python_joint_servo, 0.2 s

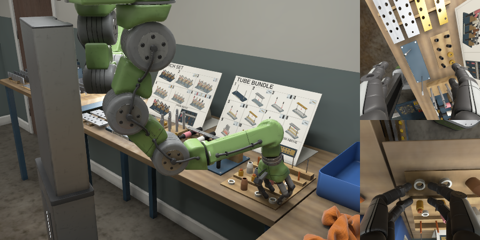R joints 10 -22 48 73 156 102 32, 499 -237 876, 28 9 -96, -28 96 0, 32, tips 18 -24 146, 18 24 146, -18 24 146, -18 -24 146. L joints 61 -6 85 36 116 153 -130, 301 588 1069, 0 0 -100, 100 -9 0, 126, tips 18 74 147, 18 -74 147, -18 -74 147, -18 74 147. Torso joints 804. Base. Camera -263 -995 1529, 44 82 -35, 88 -48 0
right.servo_j([0.178, -0.377, 0.842, 1.277, 2.726, 1.778, 0.557])
right.gripper.move(0.032)
right.move_thumb(0.018, -0.024, 0.146)
right.move_index(0.018, 0.024, 0.146)
right.move_middle(-0.018, 0.024, 0.146)
right.move_ring(-0.018, -0.024, 0.146)
left.servo_j([1.056, -0.101, 1.476, 0.629, 2.020, 2.668, -2.267])
left.gripper.move(0.126)
left.move_thumb(0.018, 0.074, 0.147)
left.move_index(0.018, -0.074, 0.147)
left.move_middle(-0.018, -0.074, 0.147)
left.move_ring(-0.018, 0.074, 0.147)
torso.move(0.804)
base.move(0.000, 0.000, 0.000)

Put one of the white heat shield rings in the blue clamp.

right.servo_j([0.179, -0.376, 0.840, 1.276, 2.728, 1.774, 0.558])
right.gripper.move(0.024)
right.move_thumb(0.018, -0.020, 0.146)
right.move_index(0.018, 0.020, 0.146)
right.move_middle(-0.018, 0.020, 0.146)
right.move_ring(-0.018, -0.020, 0.146)
